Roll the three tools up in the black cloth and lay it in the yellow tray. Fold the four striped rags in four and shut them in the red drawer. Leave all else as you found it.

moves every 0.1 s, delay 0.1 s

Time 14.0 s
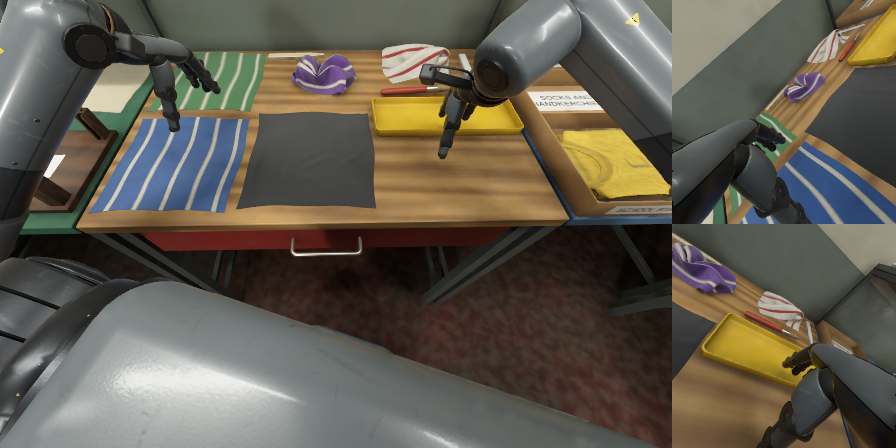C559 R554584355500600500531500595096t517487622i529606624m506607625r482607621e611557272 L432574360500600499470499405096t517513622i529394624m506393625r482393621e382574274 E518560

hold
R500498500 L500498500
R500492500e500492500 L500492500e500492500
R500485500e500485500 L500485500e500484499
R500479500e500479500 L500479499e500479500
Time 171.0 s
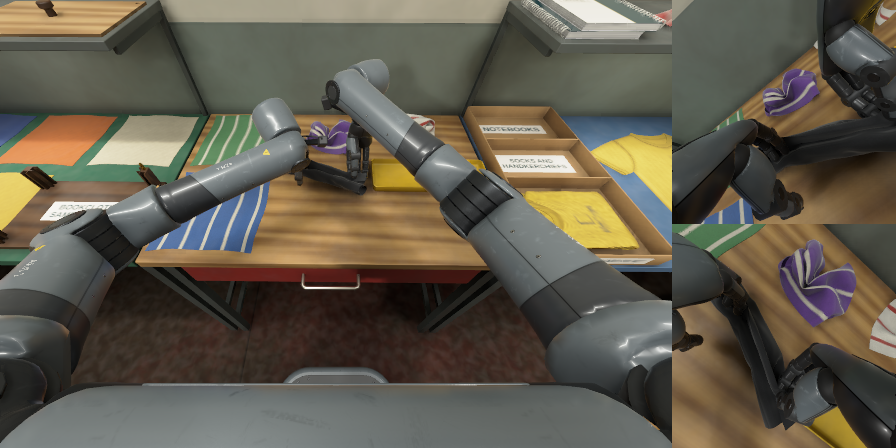C554 R512618377499572431500569572000t518545620i524558624m506556623r487554621e553572312 L475622382501599489500489401056t516488623i527416625m506417624r484418621e410579299 E500555

Lm500498502
L498507500i500495500
L499506500498500501500i500496500
L499505498m500498501
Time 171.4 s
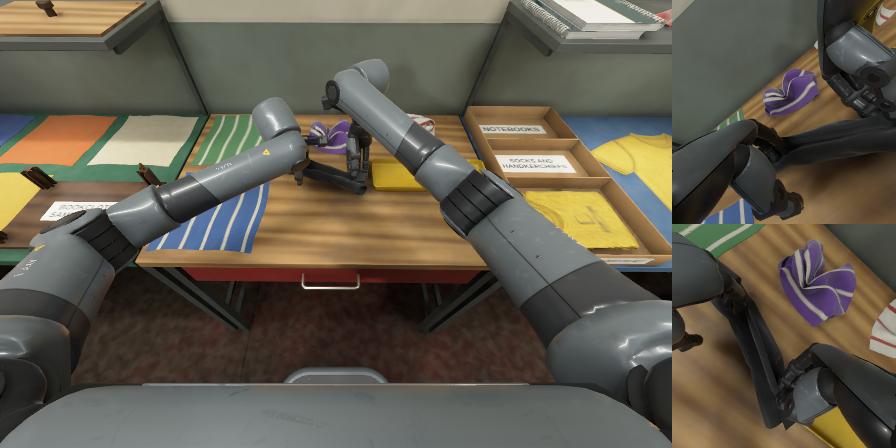C554 R512618377499572431500569572000t518545620i524558624m506556623r487554621e553572312 L475622382500599489500489401055t516489623i527416625m506417624r484418621e410579299 E500555

L499504496499499500500
L498504494m500499501
L498504492i500498500
L497505488i500499500m500501501
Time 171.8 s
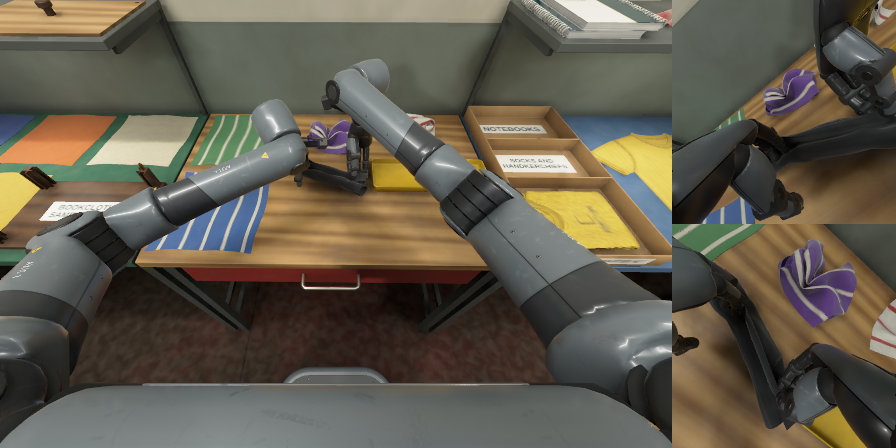C554 R512618377499572431500569572000t518545620i524557624m506556623r487554621e553572311 L474621380500599489500489401058t516489623i527414625m506415625r484418621e409579298 E500555

L497505486i500501500m500502501
L497505484
L497505483i500504500m500502500
L498505483i500505500m500501499
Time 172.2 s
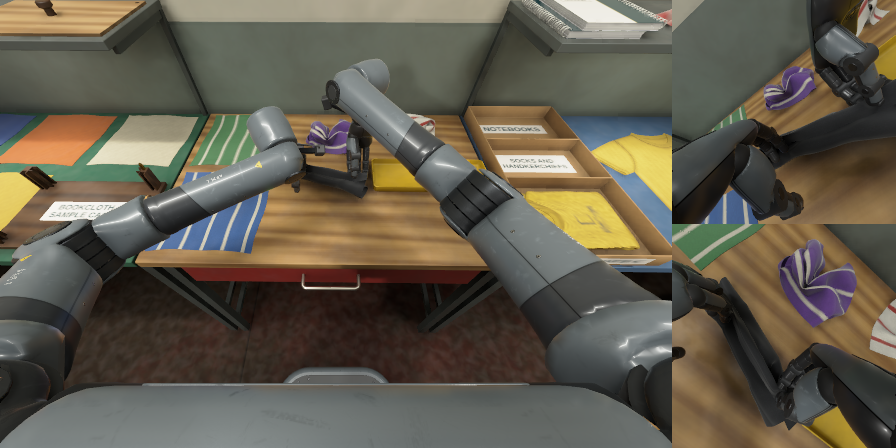C554 R512618377499572431500569572000t518545620i524557624m506556623r487554621e553572311 L473621374500599490500490401058t516489623i527412625m506417626r484418621e405580295 E500555

L498505483i499506500
L499505482i499506500
L499505482i499506500
L499505483i499507500e492499494
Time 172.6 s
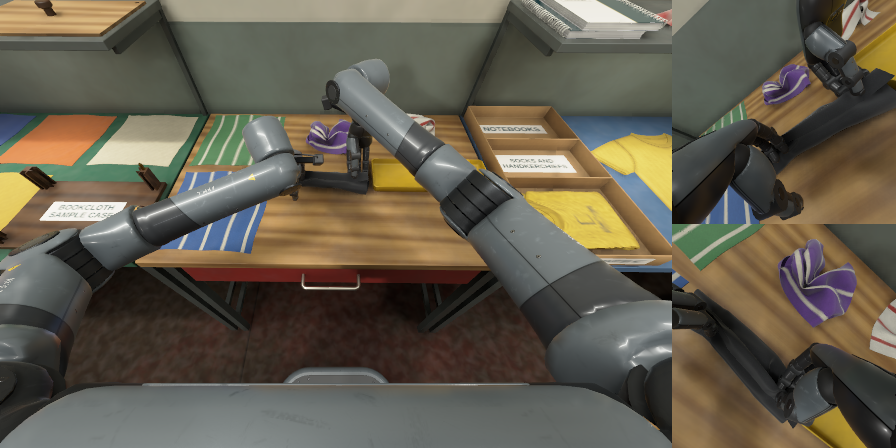C554 R512618377499572431500569572000t518545620i524557624m506556623r487554621e553572311 L473621367501599490500490401056t516489623i527415624m506418625r484418621e402581292 E500555

L499505484
L499505487i499507500m500499500
L500505491m500498500
L500505495
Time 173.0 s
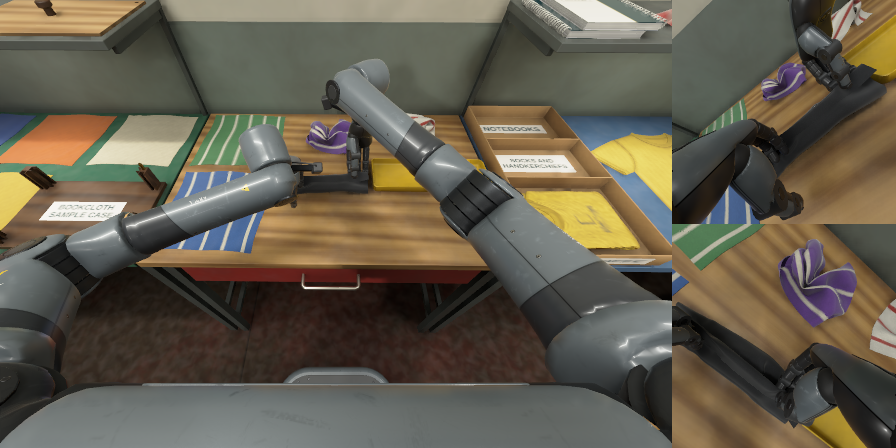C554 R512618377499572431500569572000t518545620i524557624m506556623r487554621e553572311 L473621362501599490500490401054t516489623i527417624m506419625r484418621e399581289 E500555

hold
hold
Li500504501
hold
hold
